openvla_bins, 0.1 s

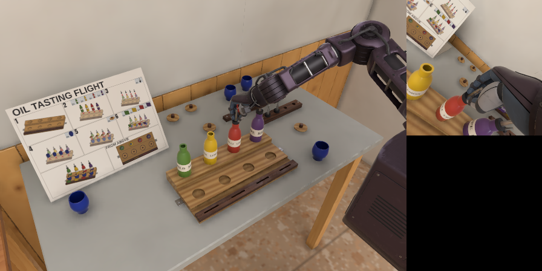R 109 -56 959, -6 69 72, -55 -62 56, 1, tips 12 33 103, 20 49 105, 5 44 102, -8 34 53, -18 33 47. Base. Camera 766, 0 -75 -66

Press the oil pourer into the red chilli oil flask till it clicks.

128 126 126 128 128 128 0 128 127 128 128 128 128 128 129 129 128 128 128 128 128 128 128 128 128
